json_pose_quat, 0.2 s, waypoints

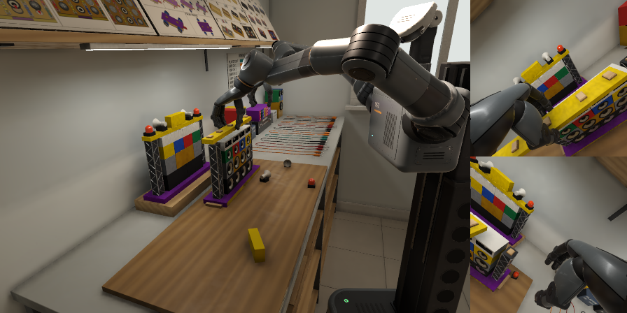R 523 -317 297, 0 1 -100, 95 -31 0, 54, tips 17 12 124, 27 82 125, 6 82 125, -16 82 121. L 634 -3 280, 0 0 -100, -94 33 0, 31, tips 17 -22 123, 26 -69 124, 6 -69 124, -15 -69 121. Base. Camera 544 947 508, 8 -94 -34, -100 -7 -5
{"right": {"position": [0.523, -0.317, 0.297], "rotation": [0.004, -0.810, -0.587, -0.002], "gripper": 0.054, "thumb": [0.017, 0.012, 0.124], "index": [0.027, 0.082, 0.125], "middle": [0.006, 0.082, 0.125], "ring": [-0.016, 0.082, 0.121]}, "left": {"position": [0.634, -0.003, 0.280], "rotation": [0.001, -0.580, 0.815, 0.001], "gripper": 0.031, "thumb": [0.017, -0.022, 0.123], "index": [0.026, -0.069, 0.124], "middle": [0.006, -0.069, 0.124], "ring": [-0.015, -0.069, 0.121]}, "base": [0.000, 0.000, 0.000]}

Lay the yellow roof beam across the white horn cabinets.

{"right": {"index": [0.027, 0.081, 0.124], "middle": [0.006, 0.081, 0.125]}, "left": {"position": [0.635, -0.058, 0.295], "rotation": [0.002, -0.579, 0.815, -0.001], "gripper": 0.016, "thumb": [0.019, -0.039, 0.120], "index": [0.025, -0.060, 0.122], "middle": [0.006, -0.063, 0.122], "ring": [-0.015, -0.068, 0.120]}}
